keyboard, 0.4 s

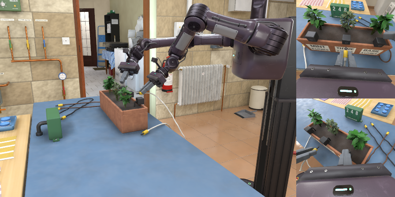R -140 244 1245, -34 64 -69, -90 0 44, 0. L -27 279 1151, -72 61 -33, -41 0 91, 13. Base. Camera 1222, 0 27 96, 100 0 0

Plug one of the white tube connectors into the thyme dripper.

R> f6 w1 q1 L> a1 s1 x13
